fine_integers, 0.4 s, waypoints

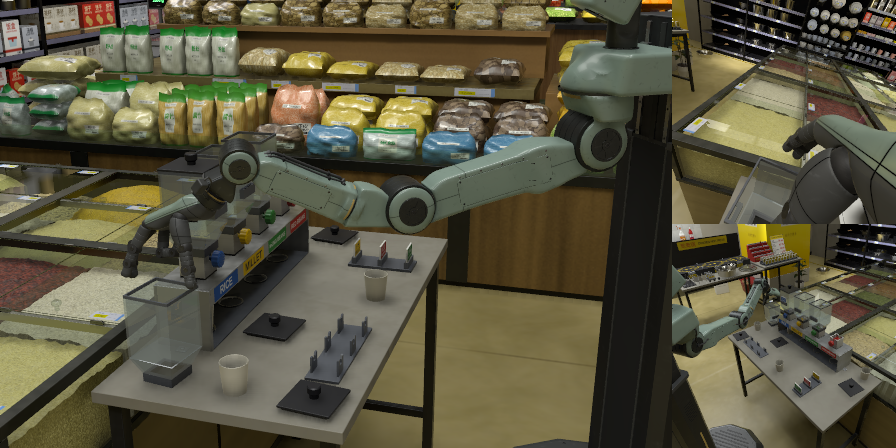R 955 -37 934, 23 26 -94, 75 -67 0, 115, tips 20 -13 147, 31 125 149, 9 126 150, -13 49 79. Base. Camera 1031 1436 1512, -26 -91 -32, -96 28 -1
95488,-3685,93417,-26999,-12105,-4831,11520,1966,-1318,14745,3107,12499,14887,853,12603,14953,-1327,4864,7930,0,0,0

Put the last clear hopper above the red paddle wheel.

95377,-3746,91108,-26936,-12217,-4816,10889,1966,-818,14845,3107,11699,14987,853,12003,14953,-1330,4826,7906,-3,0,-2
